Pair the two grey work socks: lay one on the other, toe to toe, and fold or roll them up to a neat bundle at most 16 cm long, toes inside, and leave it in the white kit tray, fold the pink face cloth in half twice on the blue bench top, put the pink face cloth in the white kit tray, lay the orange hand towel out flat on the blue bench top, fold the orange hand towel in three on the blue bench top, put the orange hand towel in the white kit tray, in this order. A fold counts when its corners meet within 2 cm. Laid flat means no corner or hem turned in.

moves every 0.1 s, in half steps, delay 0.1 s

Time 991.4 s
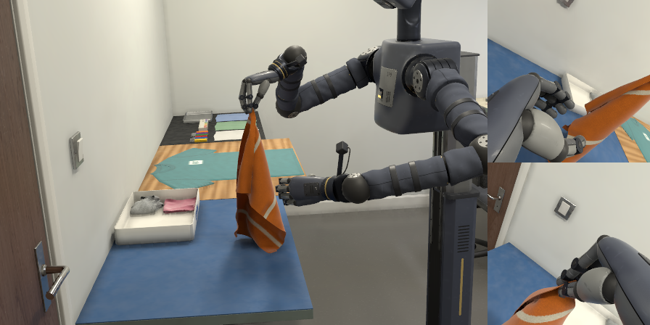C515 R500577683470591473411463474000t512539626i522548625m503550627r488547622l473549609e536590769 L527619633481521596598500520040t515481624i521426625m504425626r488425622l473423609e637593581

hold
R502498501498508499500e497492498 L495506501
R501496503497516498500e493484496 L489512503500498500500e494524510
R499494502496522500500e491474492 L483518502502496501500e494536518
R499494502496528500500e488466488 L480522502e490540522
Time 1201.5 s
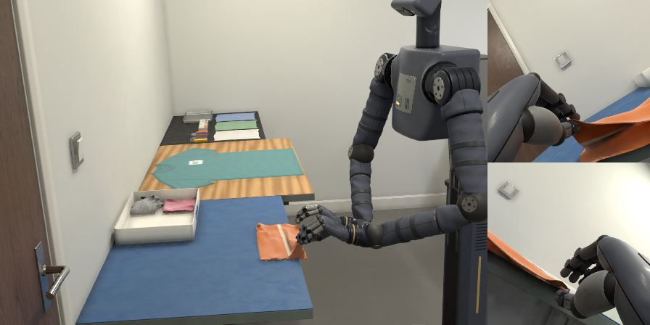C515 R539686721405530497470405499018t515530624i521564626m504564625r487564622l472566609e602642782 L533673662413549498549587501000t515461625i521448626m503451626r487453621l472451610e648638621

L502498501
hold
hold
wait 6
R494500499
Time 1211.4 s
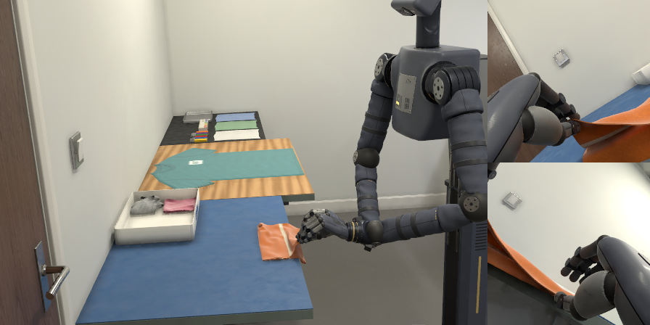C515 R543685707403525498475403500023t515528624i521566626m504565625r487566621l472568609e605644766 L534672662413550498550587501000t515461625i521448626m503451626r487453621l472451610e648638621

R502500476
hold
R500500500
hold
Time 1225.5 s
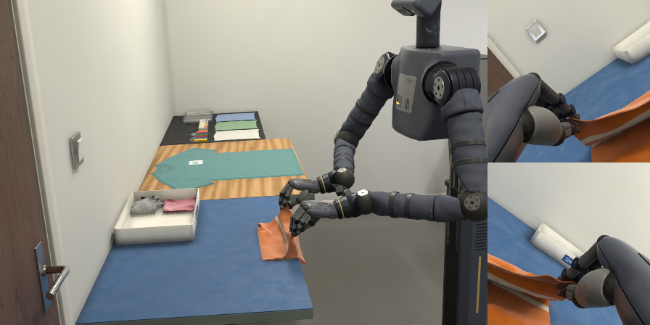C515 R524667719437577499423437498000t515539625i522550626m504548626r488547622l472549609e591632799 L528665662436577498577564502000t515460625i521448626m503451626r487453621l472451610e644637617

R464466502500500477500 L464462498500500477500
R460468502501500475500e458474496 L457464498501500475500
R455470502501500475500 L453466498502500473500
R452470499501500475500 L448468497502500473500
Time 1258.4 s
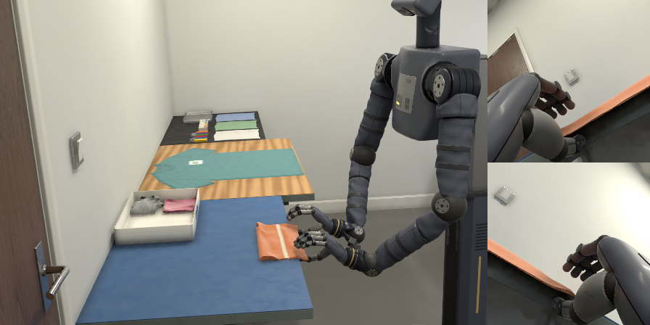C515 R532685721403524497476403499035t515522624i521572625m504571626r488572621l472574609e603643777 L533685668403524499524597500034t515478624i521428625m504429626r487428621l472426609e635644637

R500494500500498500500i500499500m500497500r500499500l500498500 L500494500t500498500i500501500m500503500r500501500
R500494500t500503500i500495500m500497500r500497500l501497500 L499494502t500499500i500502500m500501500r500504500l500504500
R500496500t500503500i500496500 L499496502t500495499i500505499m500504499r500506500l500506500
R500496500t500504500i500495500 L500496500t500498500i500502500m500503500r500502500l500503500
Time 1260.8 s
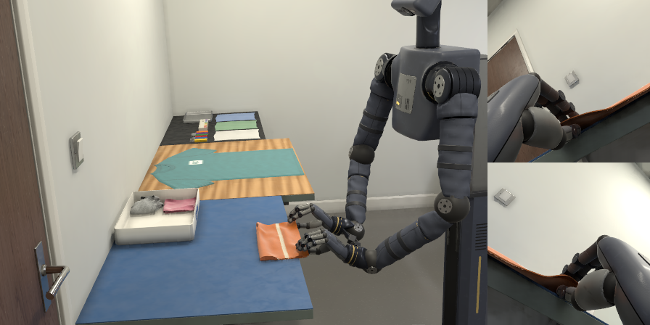C515 R532683721403524496476403499002t515538625i521555627m504554626r487553622l472554610e602642780 L533683668403524499524597500001t514464625i521447626m504448626r487447622l473446609e636644636

Rt500505500i500492498m500494500r500495500l500495500 Lt501492499i500506499m500505499r500505500l500505500
Rt500503498i500494498m500493499r500495500 Lt501494498i500503499m500502499r500505500l500504500
Rt501512496i499490497m501496498 Lt501484495i499508497m500505497
Rt502521493i498486495m501495496 Lt502477491i498512495m501508496
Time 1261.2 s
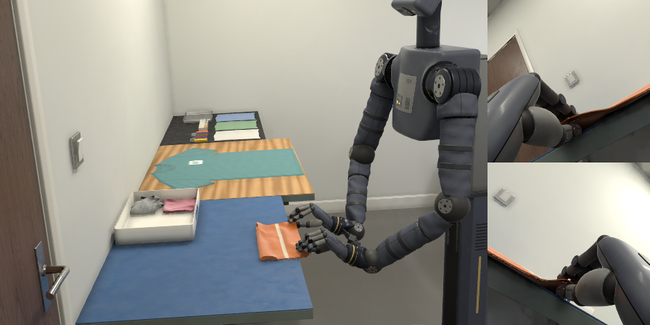C515 R532682721403524496476403499000t515537626i522553627m503550627r487547622l472549610e602642780 L533683668403524499524597500000t515464625i521448626m504449626r487453622l472451609e636644636

R500502500t503528490i497483494m501494496 Lt503473490i498514495
hold
Lt503474490
hold
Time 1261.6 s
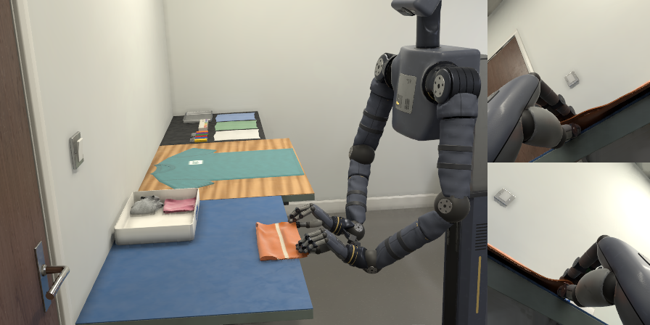C515 R532683721403524496476403499000t513538626i517554626m504551626r487547622l472549610e602642780 L533683668403524499524597500000t514464625i519449626m504449626r487453622l472451609e636644636

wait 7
R497488501500500493500 L494486499500498493500
R496474500499500486500 L490472497501498487500e533498480
R493466500499500481500 L488464497501500482500
R490464501500500479500e489484547 L490466501499500478500
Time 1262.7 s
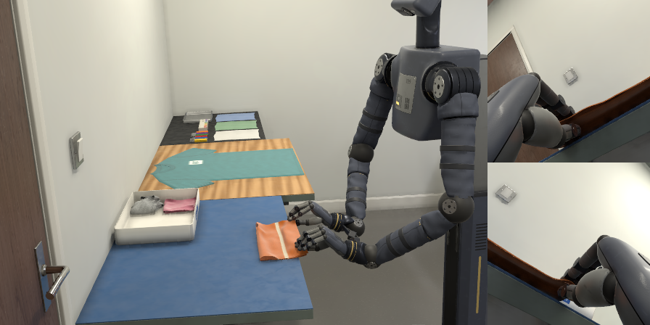C515 R531679721405531496469405499000t513538626i517554626m504551626r487547622l472549610e602641787 L532679668405531499531595501000t514464625i519449626m504449626r487453622l472451609e642643632

R484460500501500475500 L487460499499500474500
R479456500501500470500 L480456498502500469500
R477454500501500466500 L475454499501500466500
R474454501501500466500 L474456501500500465500
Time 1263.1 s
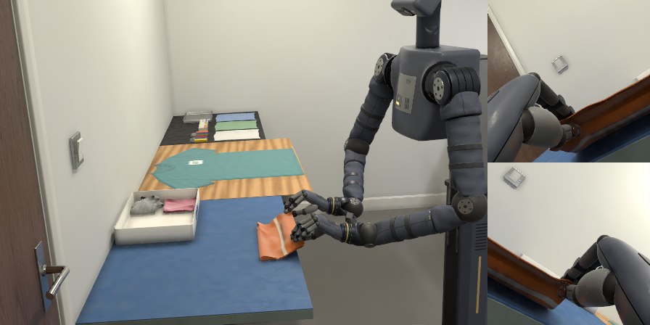C515 R528671721414551497449414498000t513538626i517554626m504551626r487547622l472549610e599637797 L528671667414551499551586501000t514464625i519449626m504449627r487453622l472451609e649643632

R477462500500500472500 L478464499498500471500e524516565
R478472501501500478500 L479466500499500481500
R479476500500500479500 L479470500501500482500
R473474498501500475500 L473472498501500475500e444486437
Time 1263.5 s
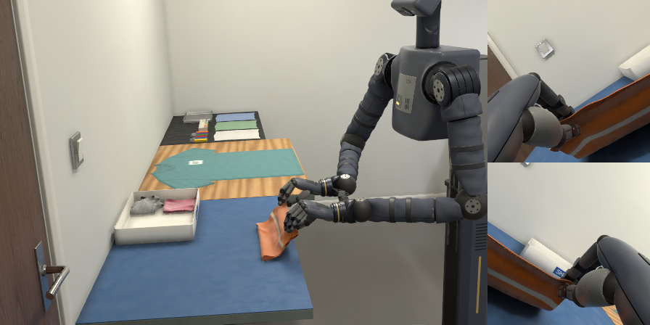C515 R523664721426567497433426498000t513538626i517554626m504551626r487547622l472549610e596634800 L524663668425566499566575501000t514464625i519449626m504449627r487453622l472451609e650645638

R466468499501500470500 L467472497500500468500e416476421
R462466498501500466500 L463470499501500463500
R461468500502500464500e452476495 L462470501499502462500
R461468500501500466500e448472493 L462470501501502463500
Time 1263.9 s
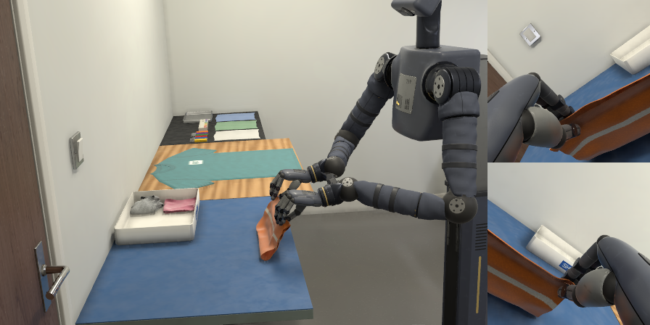C515 R516658720444583498417444497000t513538626i517553626m504551626r487547622l472549610e588630800 L517657667443582499582557502000t514464625i519449626m504449627r487453622l472451609e630639624

R461470500501500466500 L461472500500500465500
R466474499501500470500 L466476499499500469500
R472480500500500477500 L474480501501500475500
R484486500499500486500 L484486500502500485500
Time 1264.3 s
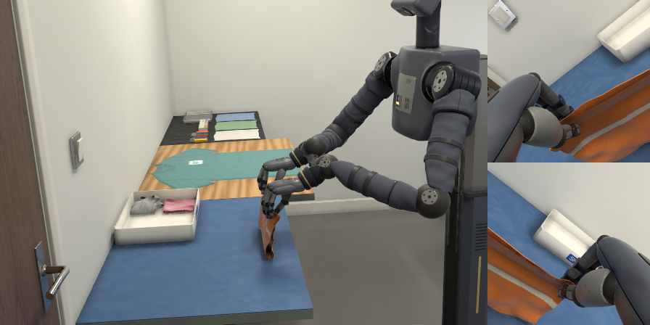C515 R509653720465594499407465496000t513537626i517553626m504551626r487547622l472549610e579625797 L510652667465594499594535501000t514464625i519449626m504449627r487453622l472451609e613632622

hold
R502498501501500498500
R502500501
hold
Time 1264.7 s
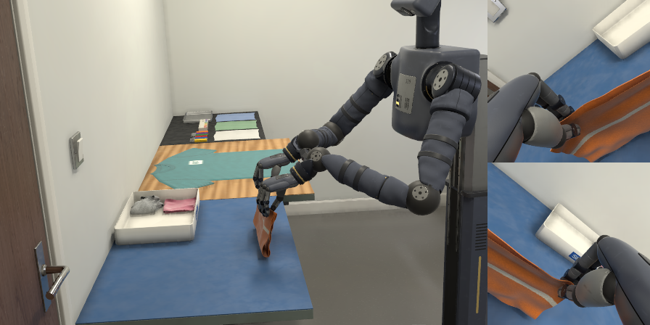C515 R508651720469595499405469496000t513537626i517553626m504551626r487547622l472549610e578624796 L509651667469595500595531501000t514464625i519449626m504449627r487453622l472451609e611632622

hold
hold
hold
hold
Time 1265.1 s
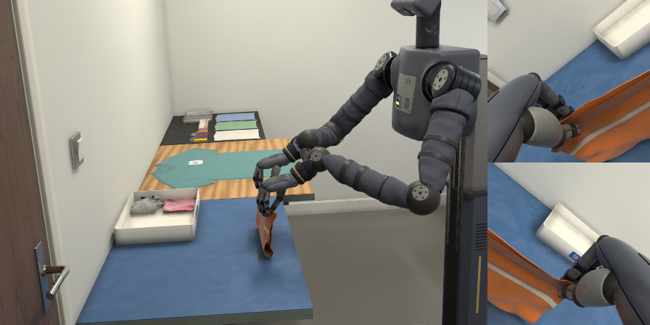C515 R508651720469595499405469496000t513537626i517553626m504551626r487547622l472549610e578624796 L509651667469595500595531501000t514464625i519449626m504449627r487453622l472451609e611632622

hold
R500500500
hold
hold
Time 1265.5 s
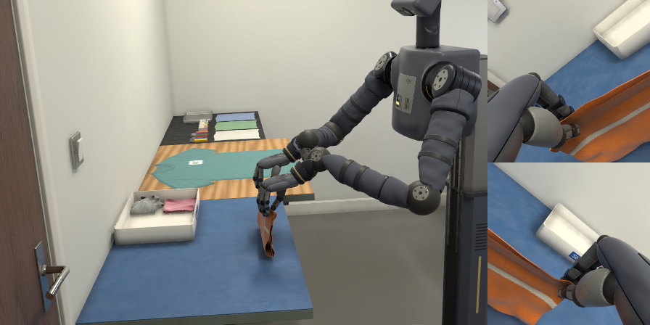C515 R508651720469595499405469496000t513537626i517553626m504551626r487547622l472549610e578624796 L509651667469595500595531501000t514464625i519449626m504449627r487453622l472451609e611632622

hold
hold
hold
hold
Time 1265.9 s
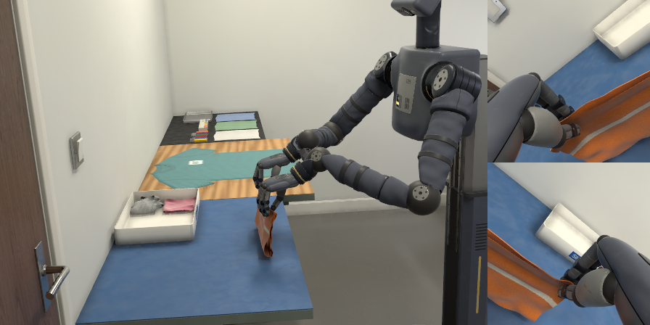C515 R508651720469595499405469496000t513537626i517553626m504551626r487547622l472549610e578624796 L509651667469595500595531501000t514464625i519449626m504449627r487453622l472451609e611632622

hold
hold
hold
hold
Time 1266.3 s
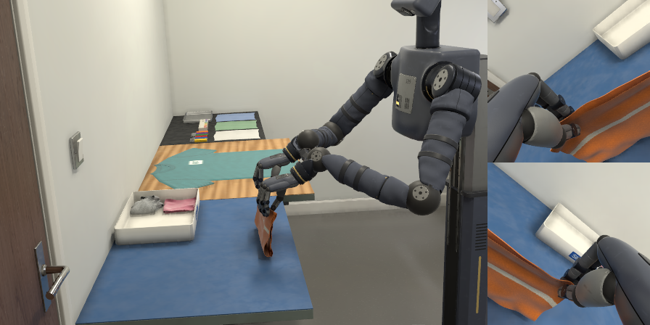C515 R508651720469595499405469496000t513537626i517553626m504551626r487547622l472549610e578624796 L509651667469595500595531501000t514464625i519449626m504449627r487453622l472451609e611632622

hold
hold
hold
hold
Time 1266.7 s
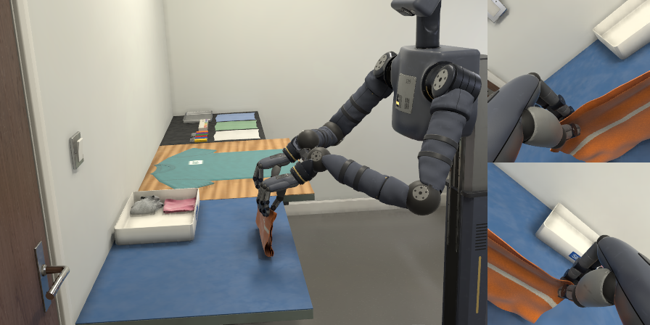C515 R508651720469595499405469496000t513537626i517553626m504551626r487547622l472549610e578624796 L509651667469595500595531501000t514464625i519449626m504449627r487453622l472451609e611632622

hold
R489482503499498497500 L494482503499500497500
R476466505500496496500 L484464507500498496500
R464456507500494496500 L478456510500496496500
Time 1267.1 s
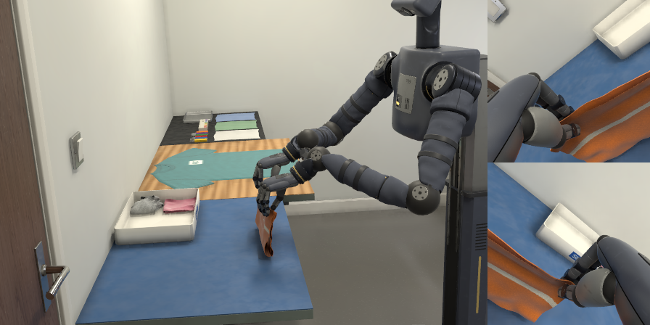C515 R506649721470596498405470495000t513537626i517553626m504551626r487547622l472549610e576623796 L508648668470595499595530502000t514464625i519449626m504449627r487453622l472451609e608631623

R458456508500492496500 L475458511500496493500
R453460509500492496500 L467460513499496495500
R447466511500492496500e470466503 L461464514499494497500
R442472512499490497500e470464503 L458472517501492498500
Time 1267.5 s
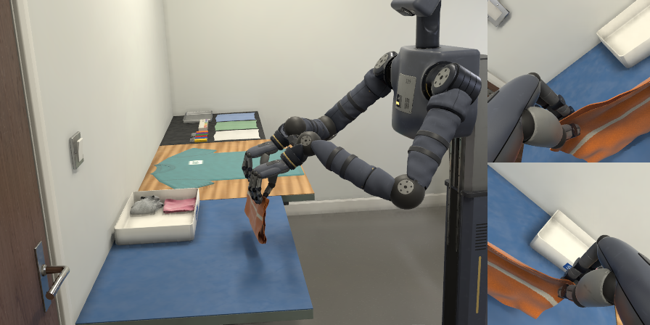C515 R497640722474597497404474490000t513537626i517553626m504551626r487547622l472549610e569616797 L501640670474597498596526505000t514464625i519449626m504449627r487453622l472451609e598627628

R436476514500490500500 L453478517501490498500
R435480515500492500500 L452480518501490498500
R435480515500492500500 L452480518500492500500e456472532
R435480515500490500500 L453482517500492500500
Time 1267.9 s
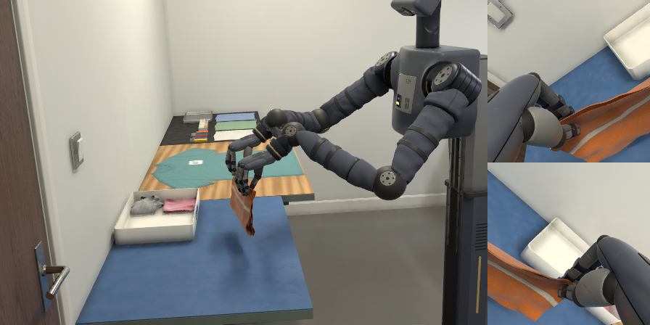C515 R483635725476597496405475483000t513537626i517553626m504551626r487547622l472549610e564610796 L491635674476597497596525512000t514464625i519449626m504449627r487453622l472451609e588622636

R436480514500490500500 L453482517500490500500
R444482513500492500500 L457482514500492500500
R453486512498494499500 L465484512500494500500
R474492505 L482492508
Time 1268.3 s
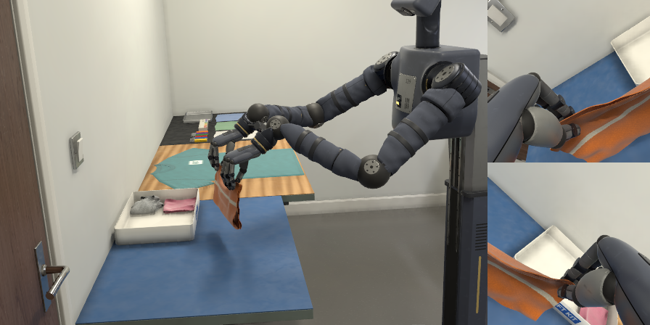C515 R469631728477597494406476477000t513537626i517553626m504551626r487547622l472549610e559604793 L481631677476597496595524518000t514464625i519449626m504449627r487453622l472451609e581616643

R493496500
L501498498
L501498498
hold
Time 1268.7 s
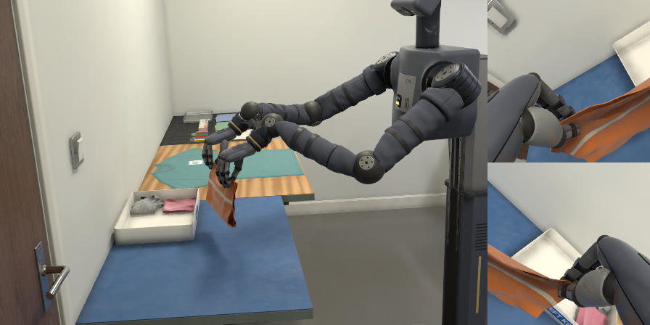C515 R467631729477597494406476476000t513537626i517553626m504551626r487547622l472549610e559604793 L480630678476597496595524518000t514464625i519449626m504449627r487453622l472451609e580615644

hold
B501500500
B507500497
B518500491
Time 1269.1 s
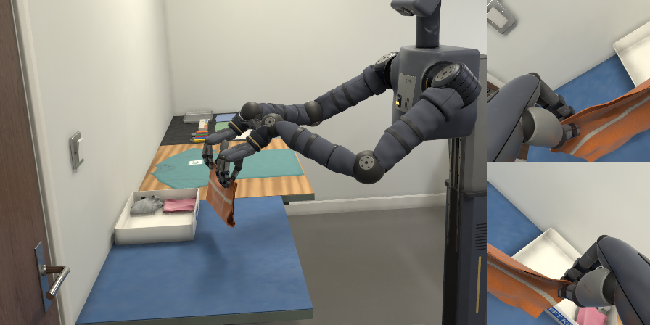C515 R467631729477597494406476476000t513537626i517553626m504551626r487547622l472549610e558604793 L479630678476597496595524518000t514464625i519449626m504449627r487453622l472451609e579615644

B531500485
B541499479
R491508504 L490508501 B550499475
R495504504500500500500 B556499473
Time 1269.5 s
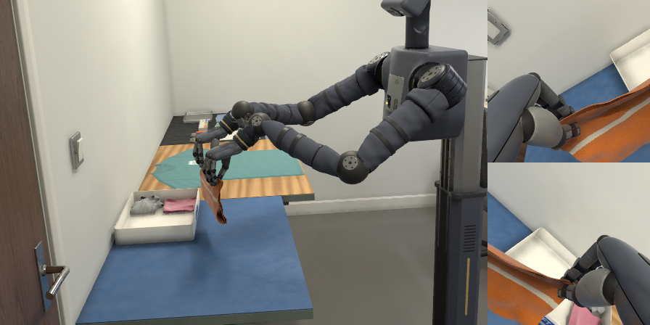C515 R453631737476597495405476481000t513537626i517553626m504551626r487547622l472549610e546604797 L463630685476597497596524513000t514464625i519449626m504449627r487453622l472451609e558615646

B560498472
B560498470
B559498473
B555499475
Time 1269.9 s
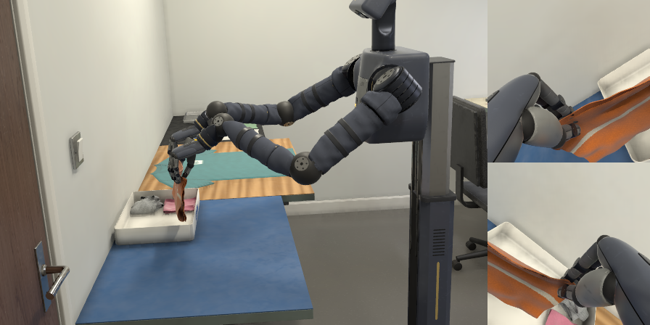C515 R430631751476597497404476489000t513537626i517553626m504551626r487547622l472549610e527604803 L435631699476597499597524505000t514464625i519449626m504449627r487453622l472451609e526615652

L502498501 B548499478
B539499481
R506494497 L506494497 B528499486
L508494498 B516500493
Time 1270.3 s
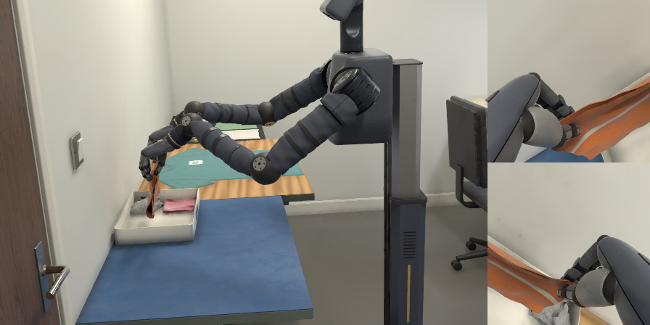C515 R412631764476597499403476496000t513537626i517553626m504551626r487547622l472549610e515604808 L414631711476597501597524499000t514464625i519449626m504449627r487453622l472451609e505615658

hold
hold
hold
hold
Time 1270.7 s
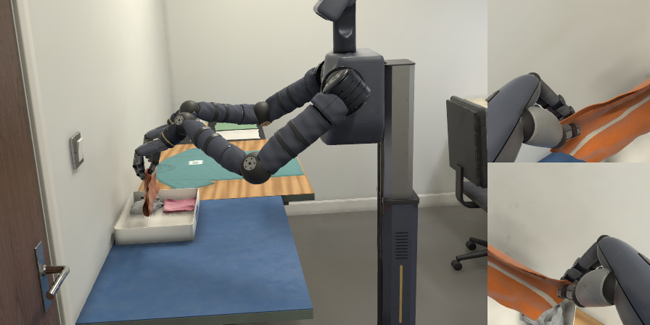C515 R411631765476597499403476496000t513537626i517553626m504551626r487547622l472549610e514604808 L412630712476597501597524498000t514464625i519449626m504449627r487453622l472451609e503615658

hold
hold
hold
hold
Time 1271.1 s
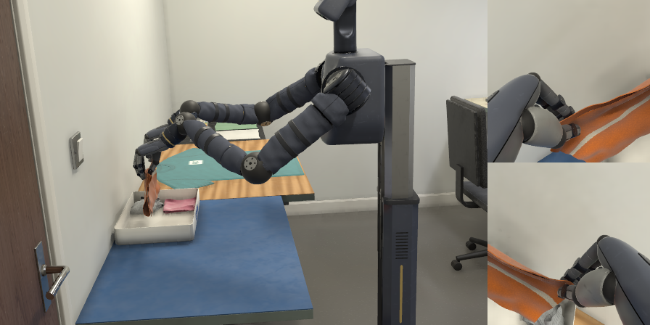C515 R411631765476597499403476496000t513537626i517553626m504551626r487547622l472549610e514604808 L412631712476597501597524498000t514464625i519449626m504449627r487453622l472451609e503615658

hold
hold
hold
hold
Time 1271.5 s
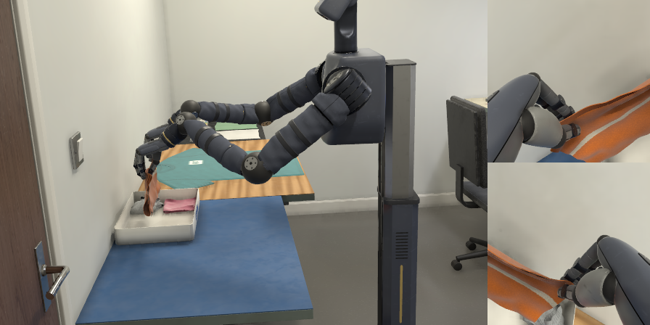C515 R411631765476597499403476496000t513537626i517553626m504551626r487547622l472549610e514604808 L412631712476597501597524498000t514464625i519449626m504449627r487453622l472451609e503615658

hold
hold
hold
hold
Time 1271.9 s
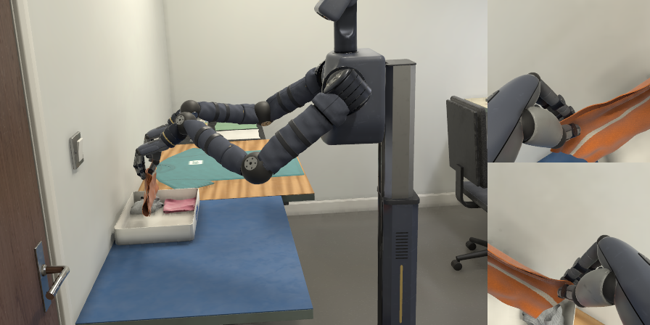C515 R411631765476597499403476496000t513537626i517553626m504551626r487547622l472549610e514604808 L412630712476597501597524498000t514464625i519449626m504449627r487453622l472451609e503615658

hold
hold
hold
hold
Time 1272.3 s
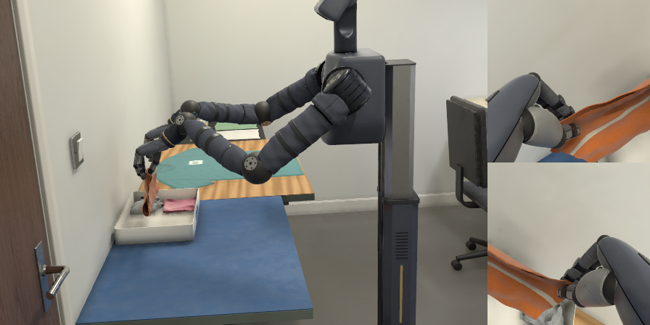C515 R411631765476597499403476496000t513537626i517553626m504551626r487547622l472549610e514604808 L412631712476597501597524498000t514464625i519449626m504449627r487453622l472451609e503615658

hold
hold
hold
hold
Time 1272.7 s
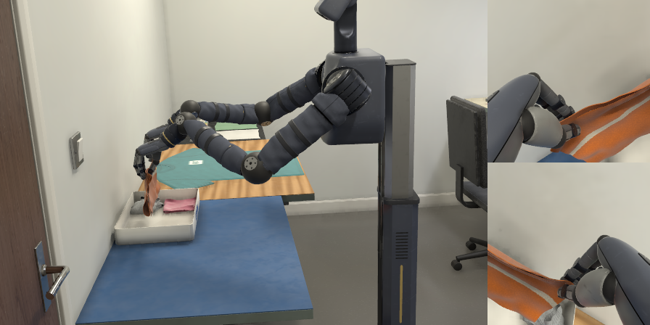C515 R411631765476597499403476496000t513537626i517553626m504551626r487547622l472549610e514604808 L412631712476597501597524498000t514464625i519449626m504449627r487453622l472451609e503615658

hold
R497500501 L497500501
R483506502 L481508501
R467514501 L462514501
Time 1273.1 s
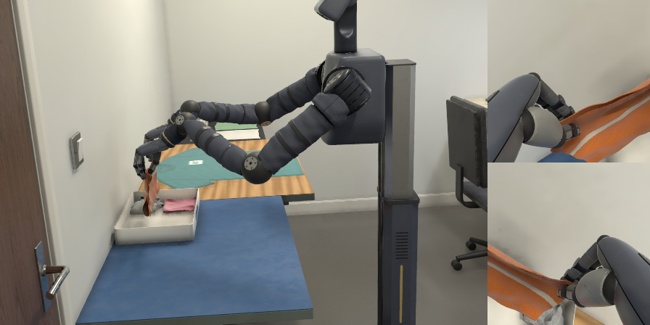C515 R410631765476597499403476496000t513537626i517553626m504551626r487547622l472549610e513603807 L412631712476597501597524498000t514464625i519449626m504449627r487453622l472451609e503614659

R456520504 L450518503
R453520505 L447522504
R456522504 L451524501
R463526504 L460528502
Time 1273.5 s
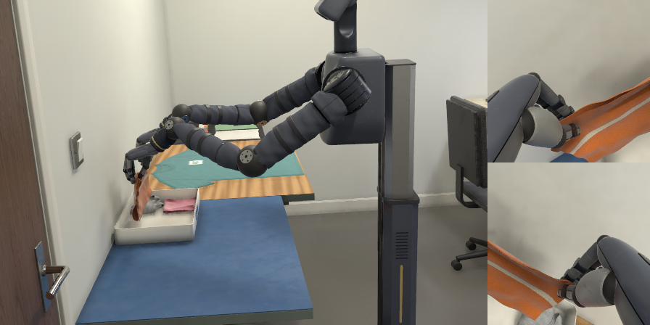C515 R401636766476597499403476496000t513537626i517553626m504551626r487547622l472549610e508601800 L401636713476597501597524498000t514464625i519449626m504449627r487453622l472451609e499609664

R476530502 L472532500
R488534500 L484536500499502502500
R499536502 L496538500
R507536500 L506538501
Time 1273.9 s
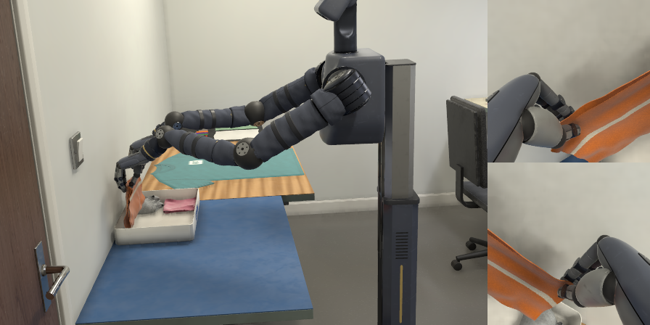C515 R396643766476597499403476496000t513537626i517553626m504551626r487547622l472549610e507602795 L395643713476597501597524497000t514464625i519449626m504449627r487453622l472451609e498607668

R518534501 L516534500
R525530501 L525530501
R531526502 L530526501
R534520501501500503500 L532522500
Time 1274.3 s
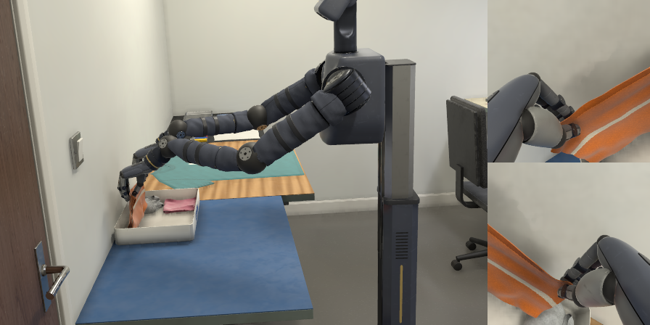C515 R400650766476597499403476496000t513537626i517553626m504551626r487547622l472549610e511607798 L399650713476597501597524497000t514464625i519449626m504449627r487453622l472451609e502613666

R537518501 L535518500499500502500
R537516501 L538516499499502502500
R537514501500500500500e526514527 L538514502499502502500
R535514500 L534514501e518522481
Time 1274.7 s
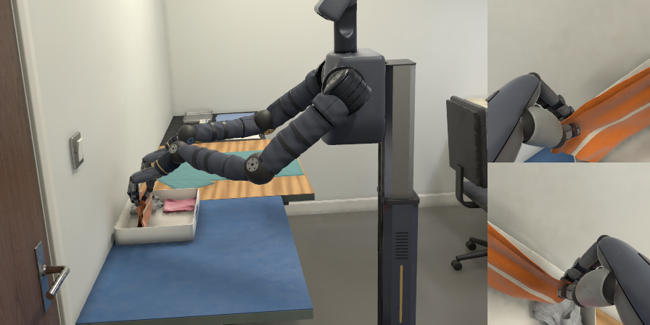C515 R408654767474597499403474496000t513537626i517553626m504551626r487547622l472549610e517612804 L407654713474597500597525496000t514464625i519449626m504449627r487453622l472451609e507620662

R521508500 L521508500
R506504501500500500500
hold
hold
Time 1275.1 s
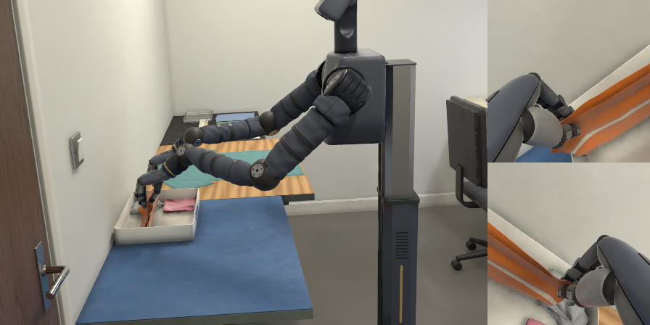C515 R411655767474597499403474496000t513537626i517553626m504551626r487547622l472549610e519613805 L410656713474597500597526496000t514464625i519449626m504449627r487453622l472451609e509621660

hold
hold
R501498498
R501498498 L501498498
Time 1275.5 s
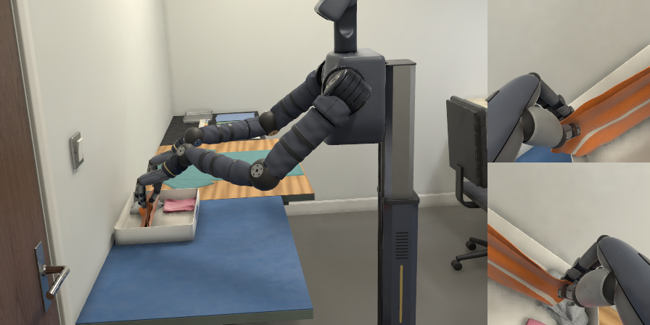C515 R411655767474597499403474496000t513537626i517553626m504551626r487547622l472549610e519613805 L410656713474597500597526496000t514464625i519449626m504449627r487453622l472451609e508621660

hold
hold
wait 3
R513506501 L513508501497502501500
R525512501500498500500 L525514501
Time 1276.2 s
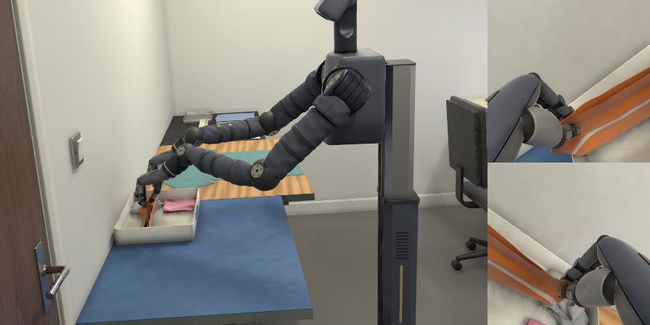C515 R412655766474597499403474496000t513537626i517553626m504551626r487547622l472549610e520614806 L411656713474597500597526496000t514464625i519449626m504449627r487453622l472451609e509622660

R529514503 L530518501497502501500
R529514503498498499500 L530516501497502501500
R528516500 L528518500496502500500
R527518502 L526518499
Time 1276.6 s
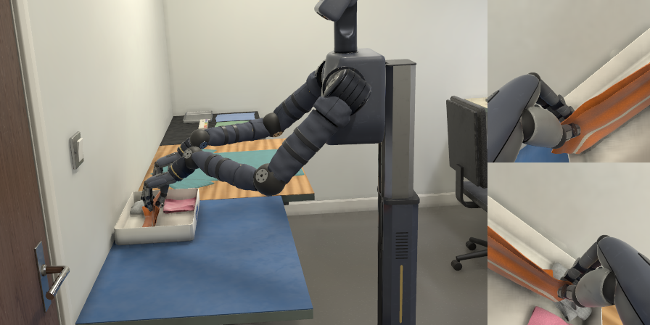C515 R417658767474597499403474495000t513537626i517553626m504551626r487547622l472549610e524616808 L416659714474596498596526494000t514464625i519449626m504449627r487453622l472451609e512625658

R527518502501498498500 L528518500497502501500
R528518500 L528520500496504500500
R527518502499498497500 L527520502
R526520503499498497500 L525520501497502498500
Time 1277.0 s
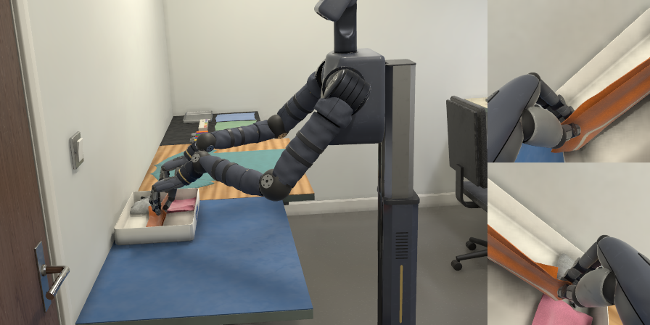C515 R424663767476597498403475494000t513537626i517553626m504551626r487547622l472549610e529618811 L423664714474596496596526491000t514464625i519449626m504449627r487453622l472451609e517629656

R525520501 L523522500497502498500
R523520500501498498500 L522520499497502498500
R513512501 L514512499
L504504500
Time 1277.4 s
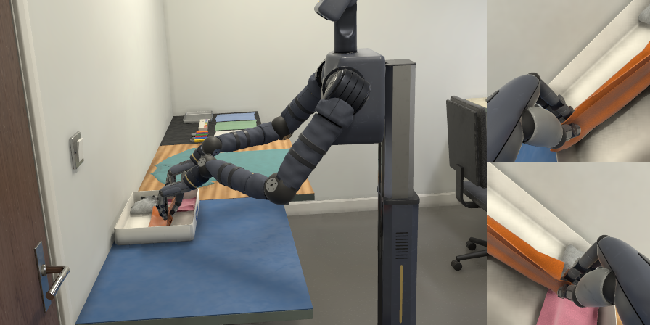C515 R429667767477597498403477492000t513537626i517553626m504551626r487547622l472549610e532620813 L428668714475597494596524489000t514464625i519449626m504449627r487453622l472451609e520631655

hold
hold
hold
R506504501501500498500 L505506499498502499500
